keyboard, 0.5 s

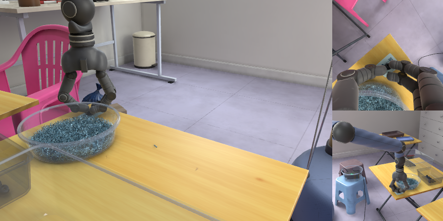R -207 316 715, 0 100 0, 98 0 21, 2, tips 0 -14 159, 15 12 160, -15 8 159. Camera 877, 0 40 91, 100 1 0

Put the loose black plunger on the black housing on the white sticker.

> z10 thumb 0 -8 1 index 0 10 2 middle 0 9 0
